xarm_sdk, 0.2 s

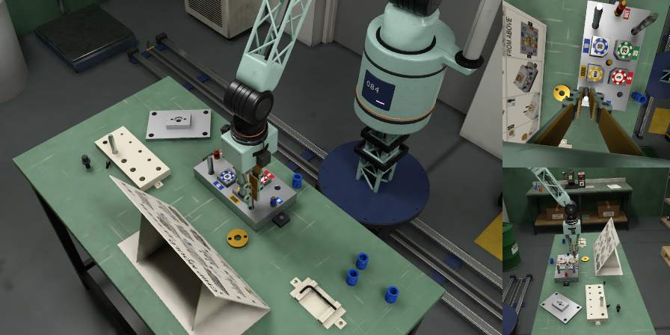R 812 86 99, 0 0 -100, -100 0 0, 15. Base. Camera 1390 741 1198, -44 -50 -75, -74 67 -1
arm.set_servo_cartesian([812.0, 85.6, 99.3, -180.0, 0.0, -90.1])
arm.set_gripper_position(70)
base.move(0.0, 0.0, 0.0)

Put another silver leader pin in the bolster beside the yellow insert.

arm.set_servo_cartesian([812.0, 85.6, 99.3, -179.9, 0.0, -90.1])
arm.set_gripper_position(119)
base.move(0.0, -0.1, 0.0)
